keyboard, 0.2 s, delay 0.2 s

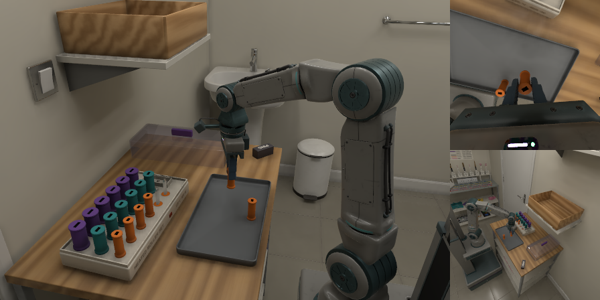R 23 515 844, 0 100 0, -14 0 99, 24. Base. Camera 1450, 0 46 89, 100 -1 0

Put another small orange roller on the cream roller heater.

> a33 r10 s16 e8 x6
